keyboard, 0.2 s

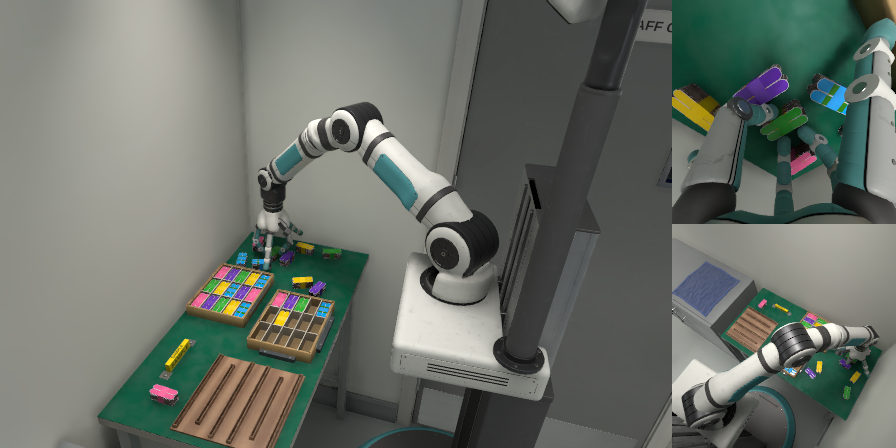R -157 895 1344, 0 100 0, -92 0 40, 35, tips 0 -25 146, 109 -35 133, 15 21 146, -15 21 147, -111 -36 131. Base. Camera 917, 2 51 86, 100 -4 0

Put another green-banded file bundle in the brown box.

> x8 thumb 0 2 0 middle 0 -1 0 ring 1 -2 1
